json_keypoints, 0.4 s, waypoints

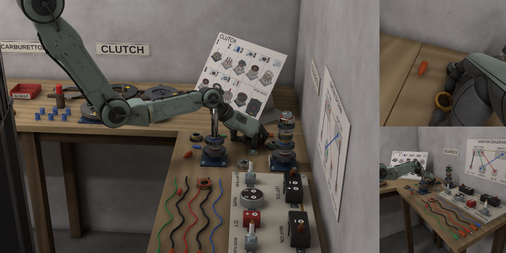R 739 194 879, 18 31 -93, 90 -43 3, 28, tips 22 24 129, 22 89 130, 8 53 90, -14 48 80. Base. Camera 312 -1552 1786, 11 90 -42, 99 -12 -1
{"arm": {"points": [717.8, 156.5, 991.1, 717.3, 204.6, 878.6, 760.6, 184.0, 879.8], "thumb": [21.9, 24.0, 128.9], "index": [22.2, 89.2, 130.2], "middle": [8.1, 52.8, 89.7], "ring": [-13.5, 48.5, 80.0]}, "base": [0.0, 0.0, 0.000]}

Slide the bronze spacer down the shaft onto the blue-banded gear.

{"arm": {"points": [717.8, 156.6, 990.9, 721.4, 202.7, 878.4, 756.6, 186.0, 879.5], "thumb": [21.9, 29.0, 128.8], "index": [22.2, 81.5, 130.2], "middle": [8.1, 52.7, 90.2], "ring": [-13.5, 48.5, 80.5]}, "base": [0.3, 0.0, 0.000]}
